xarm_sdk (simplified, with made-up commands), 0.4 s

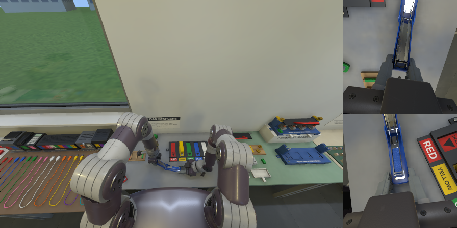R 329 -76 19, 14 72 -68, 98 -18 1, 33. L 359 100 93, 0 0 -100, -98 17 0, 29. Base. Camera 24 -2 889, 71 -2 -70, -3 -100 0
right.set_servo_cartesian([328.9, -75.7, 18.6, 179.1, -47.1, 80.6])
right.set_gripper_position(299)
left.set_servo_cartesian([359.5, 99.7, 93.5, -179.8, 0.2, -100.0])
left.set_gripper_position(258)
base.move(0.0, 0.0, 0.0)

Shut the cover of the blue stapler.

right.set_servo_cartesian([329.1, -76.4, 17.2, 178.7, -46.6, 81.0])
right.set_gripper_position(208)
left.set_servo_cartesian([346.8, 25.8, 125.4, -179.9, 0.0, -100.0])
left.set_gripper_position(241)
base.move(-0.2, 0.0, 0.0)
